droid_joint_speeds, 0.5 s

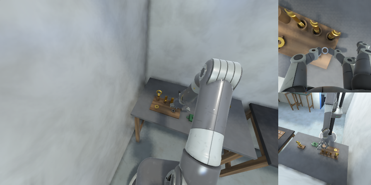R joints 12 46 2 109 40 4 33, 666 -95 70, 38 -1 -92, 8 -100 4, 16, tips 0 -20 176, 30 107 171, 0 19 177, -30 105 172. Torso joints 837. Base. Camera 19 168 906, 68 9 -73, 13 -99 0

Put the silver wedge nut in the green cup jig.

[-0.40, 0.24, -0.61, -0.58, -1.13, 1.30, -0.20, 0.99, 0.000, 0.000, 0.000, 0.000, -0.009, 0.006, 0.000, 0.000, 0.000, 0.000, -0.009, 0.005, 0.000, 0.000, 0.000, 0.000]
